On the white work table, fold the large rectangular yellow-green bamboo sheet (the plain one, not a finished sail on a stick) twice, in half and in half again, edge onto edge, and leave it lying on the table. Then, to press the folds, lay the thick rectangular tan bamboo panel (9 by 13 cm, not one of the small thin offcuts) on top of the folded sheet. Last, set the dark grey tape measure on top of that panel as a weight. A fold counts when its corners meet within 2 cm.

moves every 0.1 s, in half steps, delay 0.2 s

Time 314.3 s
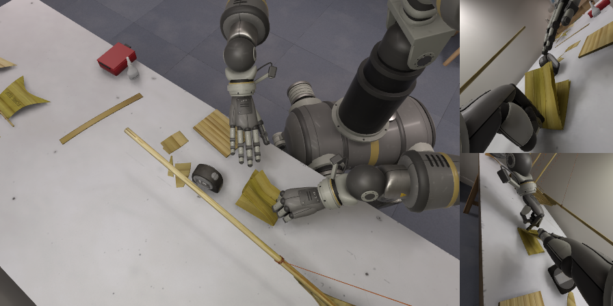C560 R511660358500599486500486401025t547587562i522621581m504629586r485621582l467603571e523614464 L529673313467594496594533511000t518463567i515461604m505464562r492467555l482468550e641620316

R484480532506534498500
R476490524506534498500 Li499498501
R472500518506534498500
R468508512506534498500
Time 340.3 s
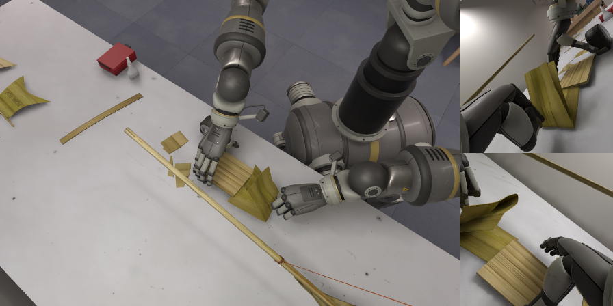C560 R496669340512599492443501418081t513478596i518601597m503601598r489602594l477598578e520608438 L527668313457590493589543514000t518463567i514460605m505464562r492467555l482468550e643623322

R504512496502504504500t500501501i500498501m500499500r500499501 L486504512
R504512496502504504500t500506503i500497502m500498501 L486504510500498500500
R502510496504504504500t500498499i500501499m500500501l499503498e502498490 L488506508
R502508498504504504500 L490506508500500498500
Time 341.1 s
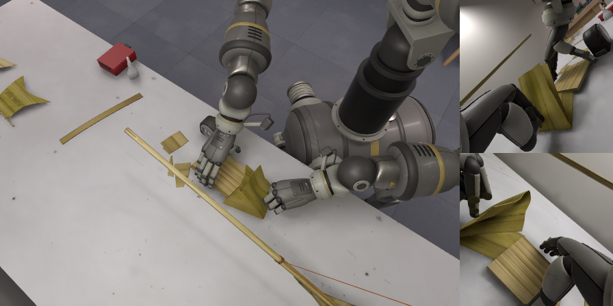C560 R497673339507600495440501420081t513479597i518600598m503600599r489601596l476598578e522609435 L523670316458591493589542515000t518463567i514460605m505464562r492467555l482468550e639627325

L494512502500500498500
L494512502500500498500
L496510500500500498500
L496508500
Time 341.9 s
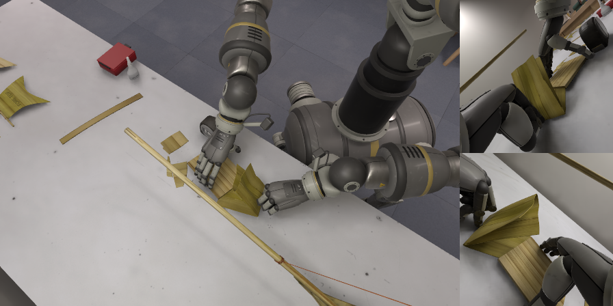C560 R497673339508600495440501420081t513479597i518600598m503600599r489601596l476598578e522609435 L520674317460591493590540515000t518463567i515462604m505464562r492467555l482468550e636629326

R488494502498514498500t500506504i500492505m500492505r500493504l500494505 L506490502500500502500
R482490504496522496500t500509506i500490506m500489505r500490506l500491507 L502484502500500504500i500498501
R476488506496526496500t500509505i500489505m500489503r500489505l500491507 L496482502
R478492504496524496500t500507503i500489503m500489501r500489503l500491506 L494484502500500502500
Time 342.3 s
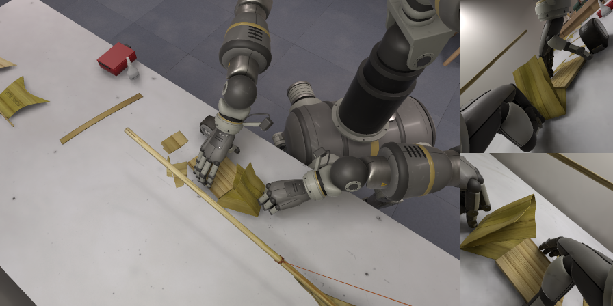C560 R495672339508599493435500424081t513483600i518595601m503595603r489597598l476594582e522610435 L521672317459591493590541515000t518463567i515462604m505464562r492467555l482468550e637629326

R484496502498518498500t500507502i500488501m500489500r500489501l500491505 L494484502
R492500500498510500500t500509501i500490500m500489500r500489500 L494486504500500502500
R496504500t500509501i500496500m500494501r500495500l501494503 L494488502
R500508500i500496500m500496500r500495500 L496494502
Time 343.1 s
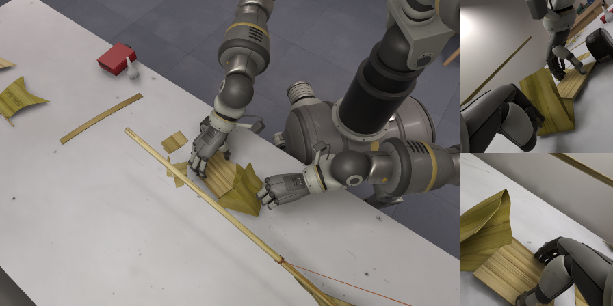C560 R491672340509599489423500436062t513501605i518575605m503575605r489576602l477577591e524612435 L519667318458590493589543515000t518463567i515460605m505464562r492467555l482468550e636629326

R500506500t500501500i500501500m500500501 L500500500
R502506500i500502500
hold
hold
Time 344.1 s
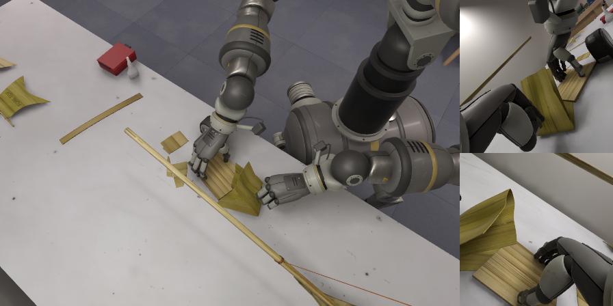C560 R491672339508599489423499436058t513504605i518575605m503574605r489576602l477577591e524612435 L519667318457590493589543515000t518463567i515460605m505464562r492467555l482468550e636629325

L498500500
Rm501502501
hold
L496500502
L488500502
L482502504
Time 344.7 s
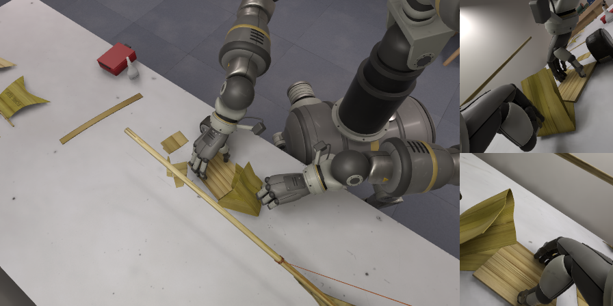C560 R491672339508599489423499436058t513504605i518575605m503575605r489576602l477577591e524612435 L519667318457590493589543515000t518463567i515460605m505464562r492467555l482468550e636629325

L482504504
L484506504
L484510504500500498500i499499500
Rm500501500 L486512504
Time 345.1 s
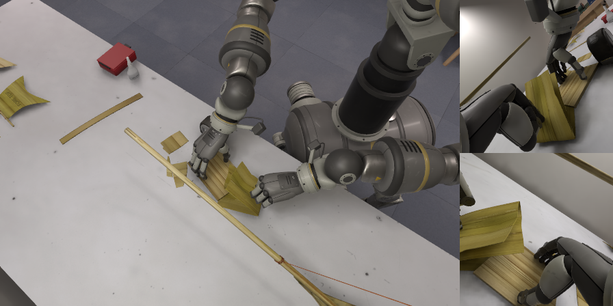C560 R491672339508599489423499436058t513504605i518575605m503575605r489576602l477577591e524612435 L515668319458590493589543515000t518463567i515461604m505464562r492467555l482468550e633631326

L488514502500500498500
L492518500500500496500i499498501
Rm500499501 L494518500
L496518500i499497501
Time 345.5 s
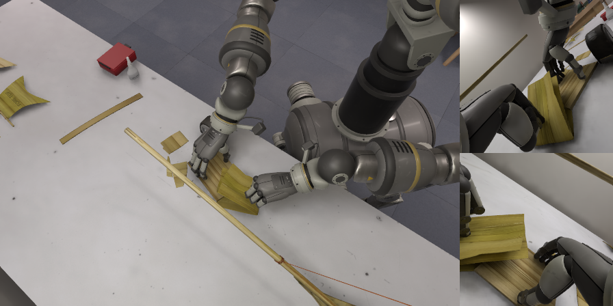C560 R491672339508599489423499436059t513504605i518575605m503576605r489576602l477577591e524612435 L513670320459591493590541515000t518463567i515462604m505464562r492467555l482468550e630633327

L498518500i499496501
R500506500m500499501 L500516500
hold
Rm500499500 Li499498501
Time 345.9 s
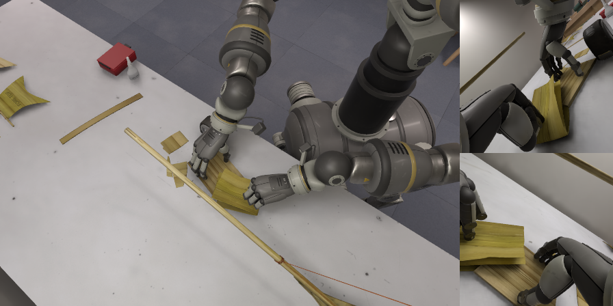C560 R491672339508599489423499436059t513504605i518575605m503576605r489576602l477577591e524612435 L512672320459591493590542515000t518463567i515460604m505464562r492467555l482468550e629633327

Rm500498500 L500510500502498496500i499498501
hold
L500508500500500498500
hold
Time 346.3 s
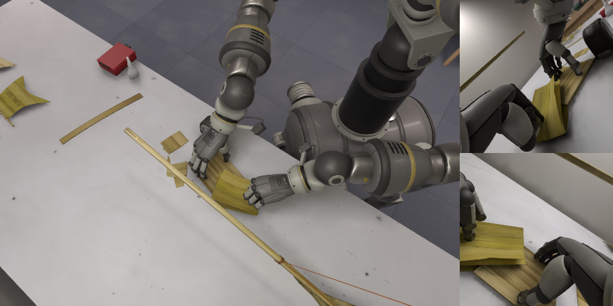C560 R491672339508599489423499436058t513504605i518575605m503575605r489576602l477577591e524612435 L513672320460591493590540516000t518463567i514460605m505464562r492467555l482468550e629633327

R500502500m501499501
R502496500502500498500
R502492498
R500488498502500500500
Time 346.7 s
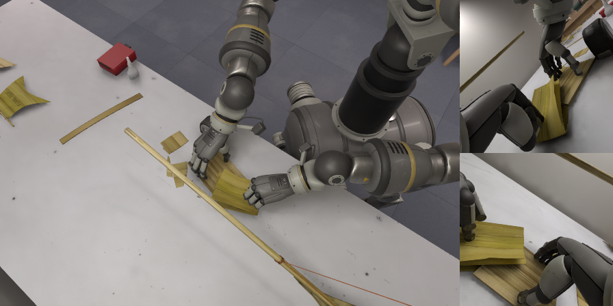C560 R491672339508599489423499436058t513504605i518575605m504575605r489576602l477577591e524612435 L513672320460591493590541515000t518463567i514460605m505464562r492467555l482468550e629633327

R500488498t500496500i500504500m500503500r500503500l500503499
R500494498502500500500t500493500i500507500m499508500r500507500l500506498
Rt500490500i500508501m499511500r500509500l500507497
Rt500489499i500507500m499512499r500510500l500507497
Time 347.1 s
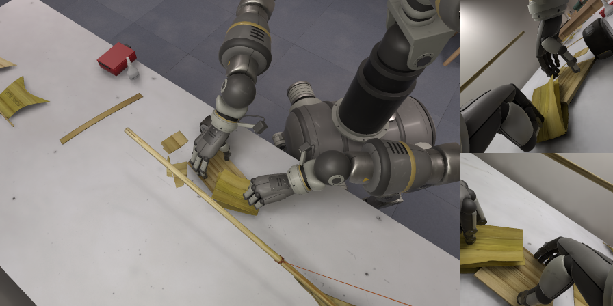C560 R491670339508599490423500436064t513501605i518578605m504577606r489579602l477579590e523611434 L513672320460591493590541515000t518463567i514460605m505464562r492467555l482468550e629633327

Rt500489497i500510497m500511498r500510499l500507496
Rt500489495i500511495m500511496r500511496l500509495
Rt498489494i500515493m500511494r500510495l499511492
Rt497491495i500514493m500509495r500509495l499510493
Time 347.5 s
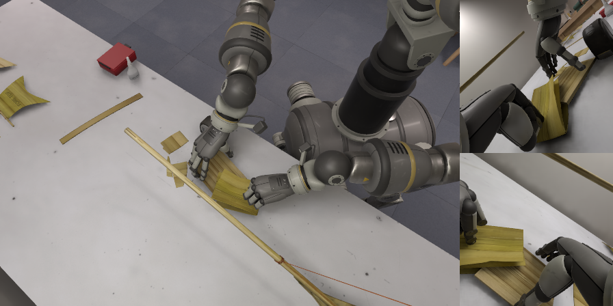C560 R492670339508599491423500436081t513488602i518587605m503592604r489591601l477586587e523611434 L513672320460591493590541515000t518463567i514460605m505464562r492467555l482468550e629633327

Rt500495497i500511493
hold
Rl500503497
hold
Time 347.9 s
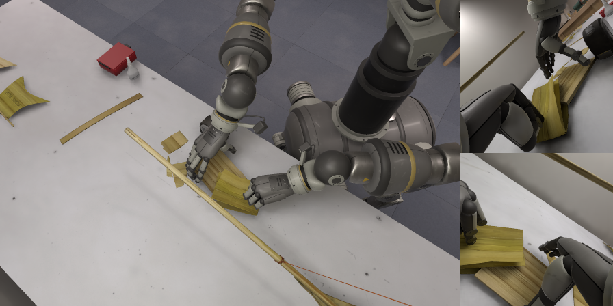C560 R492670339508599491423500436081t512479598i517599599m503600599r489600596l477595581e523611434 L513672320460591493590541515000t518463567i514460605m505464562r492467555l482468550e629633327

Li500499500
Rl499503498
hold
L500510500i499500500
Li500499500
hold
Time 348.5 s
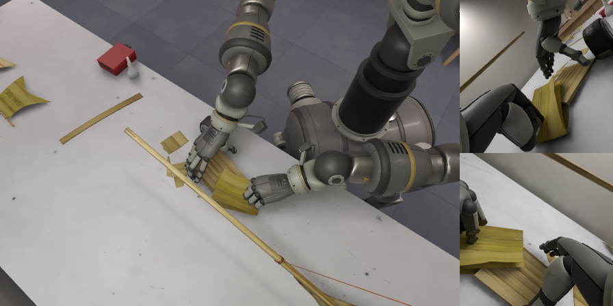C560 R492670339508599491423500436081t512479597i517599599m503600599r489600596l476597578e523611434 L513672320460591493590541515000t518463567i514459604m505464562r492467555l482468550e629633327

Li500499500
hold
R498504500
R500508500
R502512498 Li500501500
R500514498 Li500502499
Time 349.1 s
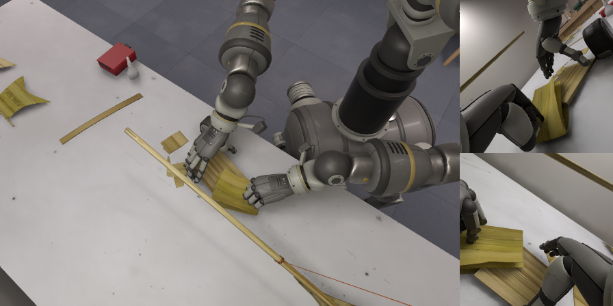C560 R492671339508599491423500436081t512479597i517600599m503600599r489600596l476598578e524611434 L512672320460591493590541515000t518463567i514459604m505464562r492467555l482468550e629633327

R500516498 Li501504499
R500516500 Li501505498
R500514498e500498496 Li501506498
R500512498 Li501507497
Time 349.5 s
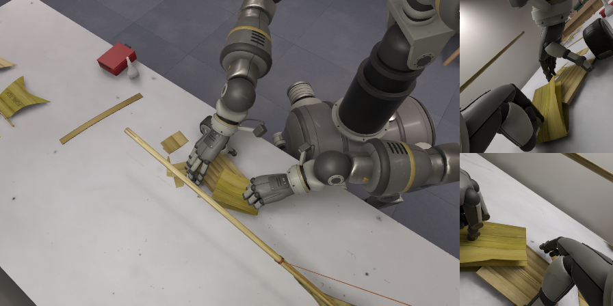C560 R492674339508599491423500436081t512479597i517600599m503600599r489600596l476598578e525612433 L512672320460591493590541515000t518463567i515461604m505464562r492467555l482468550e629633327

R500508498 Li501507497
Li501507497
Li501508496
hold
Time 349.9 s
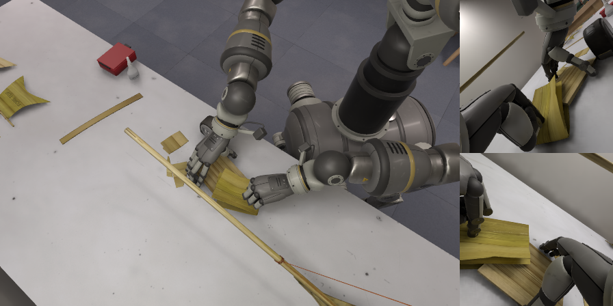C560 R492675339508599491423500436081t512479597i517600599m503600599r489600596l476598578e525612432 L512672320460591493590541515000t518463567i515462604m505464562r492467555l482468550e629633327

hold
R500500500498500502500t500503502i500487506m500496502r500496502l500497503 Li501507496
Rt500506504i500485506m500493505r500493504l500494505
Rt501510506m500490506r500490506l500491507 Li501507497
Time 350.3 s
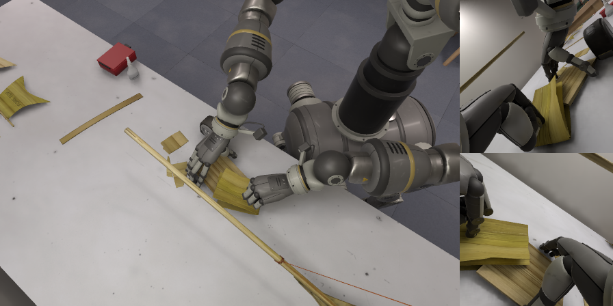C560 R492675339508599490423499436081t512480598i517597601m503600599r489600597l476597579e525612433 L512672320460591493590541515000t518463567i516464602m505464562r492467555l482468550e629633327

R498500500500500502500t501509505m500488505r500489504l500491506 Li500506497
Rt500505502m500492503r500495502l500493504 Li501507497
Rt500502501m500492502r500496501 L504512498i501505497
Rm500493501r500497500l500500501 L508512494i502506497
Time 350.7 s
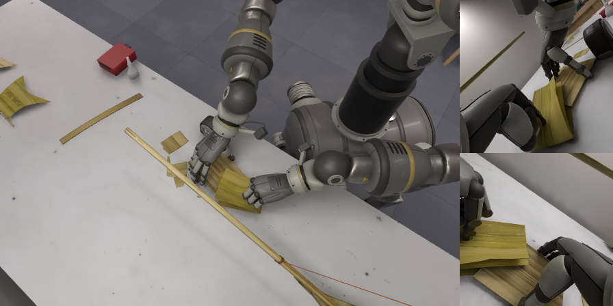C560 R492675338506599489423497436081t513486602i517587605m503593604r489588602l476586586e525612433 L512672320460591493590541515000t518463567i516468601m505464562r492467555l482468550e629633327

Rl500501500 L514510490i502505497
L520510486
Rm500495501r500500501l500498501 L522512484i501504498
L522512484
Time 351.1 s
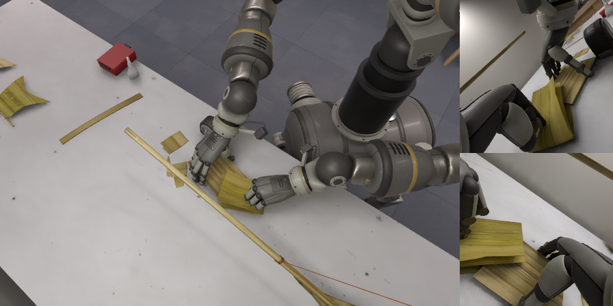C560 R492675338506599489423497436081t513485602i517586605m503591604r489586602l476586587e525613433 L514672318460591493590541515000t518463567i516469601m505464562r492467555l482468550e631632326

L522510484
Rt500507502i500496501m500499500r500501500l500499501 L522510484i501503499
Rt500514504i500493502m500498501l500498501 L522512484i500502499
Rt500521505i500489502m500495501r500499500 L522512482i500501499
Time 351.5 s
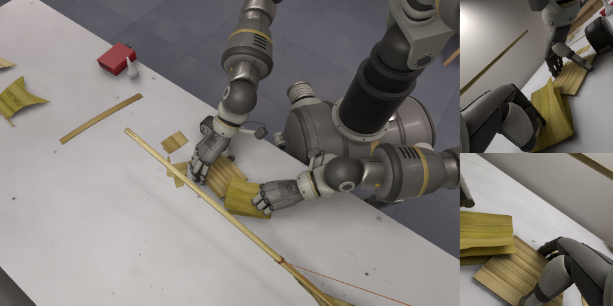C560 R492675338506599489423497436081t513486602i517586605m503591604r489587603l476584588e525613433 L519672315460591493590541515000t518463568i515466602m505464562r492467555l482468550e634629324

R500506502t500521504i500487502m500494501r500499500 L522510482i500501499
Rt500520504m500493501r500498500 L520510484i500501499
Ri500487503 L518512488
Rm500496501r500497501 L512512492i500502499
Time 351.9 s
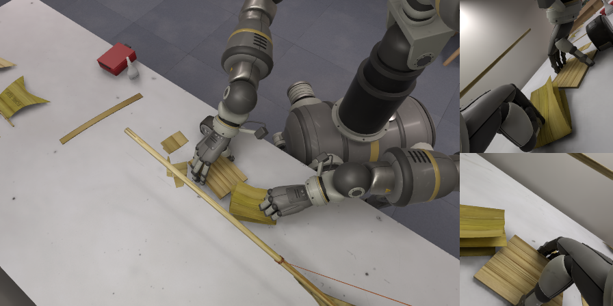C560 R492675339506599489423498436081t513489603i518586605m503590604r489587602l477581589e525613433 L522672313460591493590541515000t518463567i515463603m505464562r492467555l482468550e637626322

Ri499486503
Li500504498
Li500505498
Li501506497
R500504502
R500500502 Li501506497
R498496500 Li501506497
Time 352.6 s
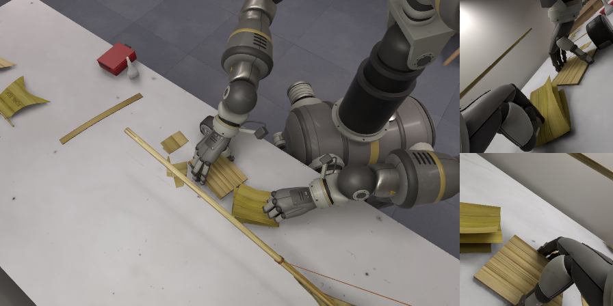C560 R492674339506599489423498436081t513489603i517587605m503589604r489587603l477581589e525613433 L523672312460591493590541515000t518463567i515463603m505464562r492467555l482468550e638626321

R498494498500496498500 Li501507497
R498496498500488500500t500520503i500486501m500496501r500500499
R496498498500482500500t500511502i500491500l500498501 Li501508496
R496498498500484500500t500505501i500494499m500499500 Li500508496
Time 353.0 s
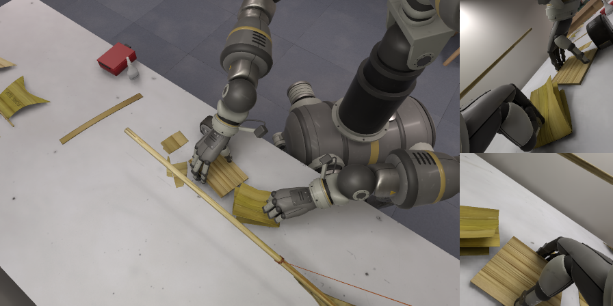C560 R492672338507599489425499434071t513499606i517580606m503586605r489585603l477581589e524611433 L523672312460591493590541515000t518463567i516464603m505464562r492467555l482468550e638626321

R496498498500488500500t499501500i500497500r500499500l500498501
Rt499498500i501499500r500499500 Li501507497
Rt499497499i501500500 Li502507496
R500502500500498502500t499496499i500501500m500501500l500499500 Li502505497
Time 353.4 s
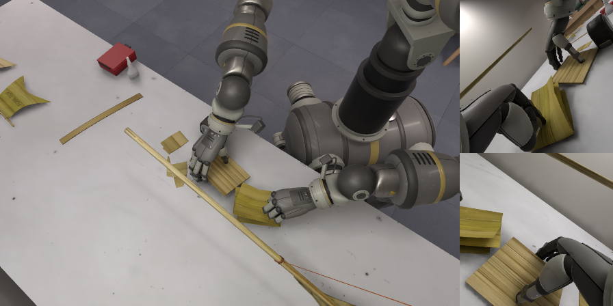C560 R491671338509599490432499427064t514503607i517576606m504584606r489585602l477579590e522609433 L523672312460591493590541515000t518463567i516467602m505464562r492467555l482468550e638626321

Rt499492498i500507500l500506497 Li501504498
Li502505498
R502500500i500507500r500501500l500505498 Li501504498
R508500502502504502500t500494499i500507499m500504500r500504500l500504498 Li501503498
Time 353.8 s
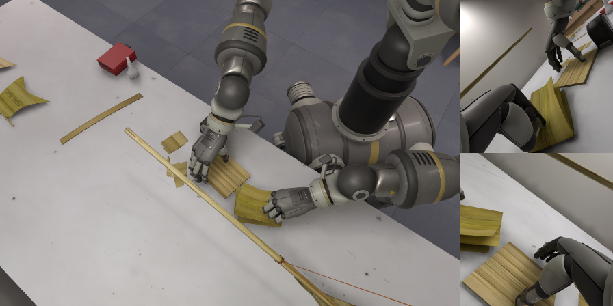C560 R491672338508599491433498426072t513497605i518580606m504585606r489585602l477581589e522609434 L523672312460591493590541515000t518463567i516467602m505464562r492467555l482468550e638626321

R512502504506506504500t500492497i500509497m500507498r500508499l500506496 L502510498i500501499
R514502506506508506500t500490495i500510495m500510496r500510497l500508494 Li499500499
R514500504506508506500t500489495i500513493m500511495r500510495l500507495
R510500502504504504500t501490494i500510494m500511494r500510494l499510492
